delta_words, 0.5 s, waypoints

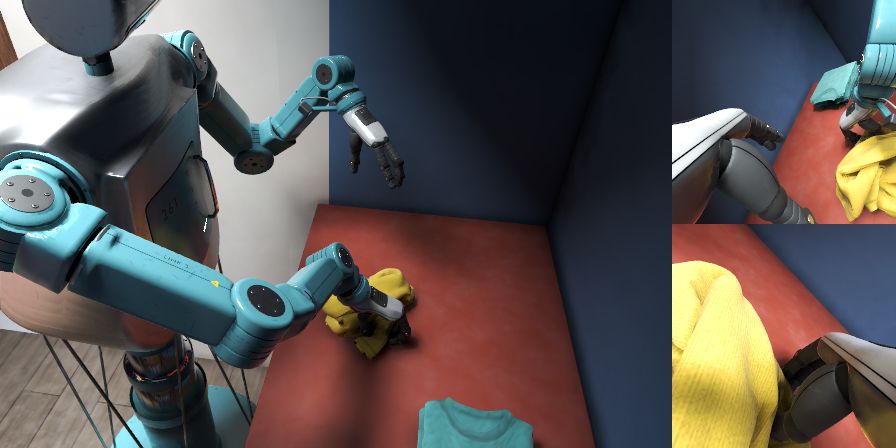R 100 870 717, -1 100 0, 99 1 -11, 35, tips 15 21 125, 21 70 125, 4 71 125. L 83 623 929, 14 98 -16, -65 21 73, 96, tips 15 12 123, 21 -106 124, 4 -106 125. Base. Camera 886, 1 63 78, 100 -1 0

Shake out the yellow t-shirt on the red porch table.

R right 1 down 2 near 1 tipaway 0 close 35t504540486i499470490m500480494 L right 0 B500500500
